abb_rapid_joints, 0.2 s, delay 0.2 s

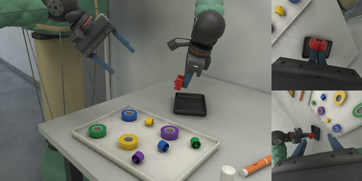R joints 32 68 -37 119 -99 51 -102, 717 -331 212, 45 55 -70, -46 -54 -71, 72. L joints 88 6 -110 68 111 -86 90, 805 -116 105, -35 11 -93, -46 84 28, 5. Torso joints 747. Camera 1197 -812 392, -61 70 -37, 75 66 0
T_ROB_R: MoveAbsJ [31.7,68.4,-36.8,119.3,-99.1,51.5,-102.0], vmax, fine, tool0;
T_ROB_R: g_MoveTo 71.8;
T_ROB_L: MoveAbsJ [88.4,5.9,-110.0,68.3,110.6,-86.4,89.6], vmax, fine, tool0;
T_ROB_L: g_MoveTo 4.5;
Set_torso [746.7];

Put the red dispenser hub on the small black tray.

T_ROB_R: MoveAbsJ [31.5,68.4,-36.8,119.2,-99.0,51.3,-102.2], vmax, fine, tool0;
T_ROB_L: MoveAbsJ [90.2,3.7,-117.3,68.7,102.1,-90.1,86.1], vmax, fine, tool0;
T_ROB_L: g_MoveTo 0.2;
Set_torso [747.9];
